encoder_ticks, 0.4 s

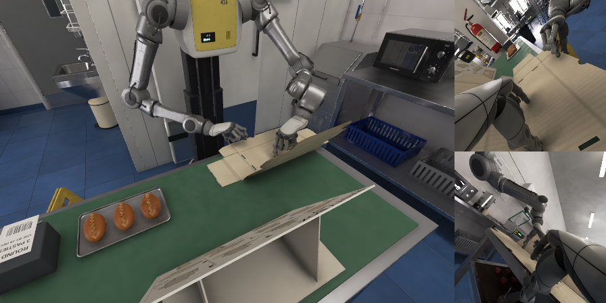R joints -7 30 -45 106 -6 2 22, 463 -57 871, 48 51 -71, 50 51 70, 22, tips 15 24 122, 17 77 124, 7 47 80, -11 43 72. L joints 37 28 -44 93 64 -66 -41, 618 59 887, 11 1 -99, -5 100 1, 53, tips 11 -4 134, 16 -99 136, 7 -47 80, -11 -43 71. Torso joints 860. Base. Camera 1112 -461 1420, -70 36 -62, 47 88 -2
1970,2389,1536,3257,1979,2066,2299,22,15,24,122,17,77,124,7,47,80,-11,43,72,2466,2363,1547,3101,2772,1302,1582,53,11,-4,134,16,-99,136,7,-47,80,-11,-43,71,860,0,0,2048

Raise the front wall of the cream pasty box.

1981,2388,1535,3252,1983,2063,2302,22,15,24,122,17,78,124,7,47,79,-11,43,72,2466,2363,1545,3099,2767,1301,1585,56,10,-2,133,16,-101,135,6,-47,80,-11,-43,72,859,0,0,2048
